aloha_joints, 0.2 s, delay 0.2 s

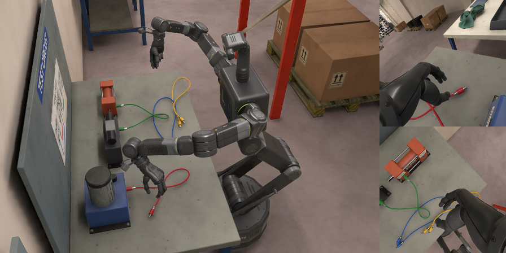R joints 136 76 -101 105 -71 105 -65, 392 -353 1113, 3 69 -73, 19 -72 -67, 32, tips 15 23 124, 24 70 126, 6 70 126, -10 41 66, -21 39 59. L joints 113 32 -124 62 -82 113 -9, 530 391 959, 9 19 -98, 83 -55 -3, 30, tips 15 -24 124, 23 -69 126, 7 -70 125, -10 -40 66, -22 -40 59. Torso joints 248. Base. Camera 619 1408 2264, -17 -72 -67, -97 22 1
[1.968, 0.559, -2.163, 1.084, -1.436, 1.977, -0.154, 0.32, 0.015, -0.024, 0.124, 0.023, -0.069, 0.126, 0.007, -0.070, 0.125, -0.010, -0.040, 0.066, -0.022, -0.040, 0.059, 2.380, 1.329, -1.770, 1.824, -1.236, 1.834, -1.137, 0.33, 0.015, 0.023, 0.124, 0.024, 0.070, 0.126, 0.006, 0.070, 0.126, -0.010, 0.041, 0.066, -0.021, 0.039, 0.059, 0.248, 0.000, 0.000, 0.000]

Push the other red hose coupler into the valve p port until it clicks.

[1.864, 0.533, -2.167, 0.989, -1.451, 1.912, -0.153, 0.32, 0.015, -0.024, 0.124, 0.023, -0.070, 0.126, 0.007, -0.070, 0.125, -0.010, -0.040, 0.066, -0.022, -0.040, 0.059, 2.379, 1.328, -1.770, 1.823, -1.236, 1.834, -1.137, 0.33, 0.015, 0.023, 0.124, 0.023, 0.070, 0.125, 0.005, 0.070, 0.126, -0.010, 0.041, 0.066, -0.021, 0.039, 0.059, 0.248, 0.000, 0.000, 0.000]
